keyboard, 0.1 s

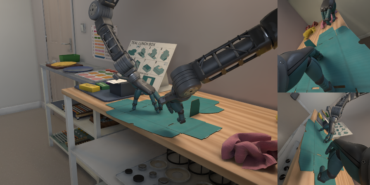R 133 334 868, 23 94 25, -32 -17 93, 28, tips 16 17 107, 16 77 108, 6 43 74, -10 40 66. L 33 375 1088, 6 100 3, -90 4 44, 96, tips 16 14 122, 21 -106 124, 4 -103 126, -13 -107 122. Base. Camera 1250, 0 27 96, 100 0 0

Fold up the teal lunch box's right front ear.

L> x8 middle 0 -2 0
